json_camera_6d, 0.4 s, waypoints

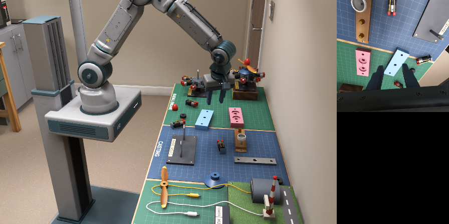R 182 -45 1311, -3 71 70, -97 13 -18, 40. Base. Camera 1530, -1 -89 -47
{"arm": {"position": [0.182, -0.045, 1.311], "rotation": [0.225, 0.691, -0.687, -0.974, 0.134, -0.183], "gripper": 0.040}, "base": [0.000, 0.000, 0.000]}

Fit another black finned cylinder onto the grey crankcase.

{"arm": {"position": [0.198, 0.017, 1.247], "rotation": [0.083, 0.804, -0.588, -0.996, 0.055, -0.065], "gripper": 0.037}, "base": [0.000, 0.000, 0.000]}
